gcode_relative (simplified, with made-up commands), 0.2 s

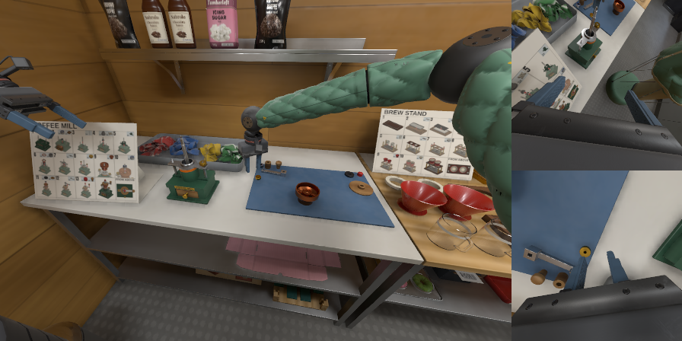R 724 166 79, -1 1 -100, -63 78 2, 38. L 470 635 311, 19 -67 -72, -89 -42 15, 110. Camera 145 26 487, 80 18 -58, 22 -98 0

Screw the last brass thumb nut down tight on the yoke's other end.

T1 G91 G1 X9.7 Y-14.0 Z-12.8 A-0.4 B-0.3 C3.9 S37.6
T2 G91 G1 X-0.1 Y0.1 Z0.0
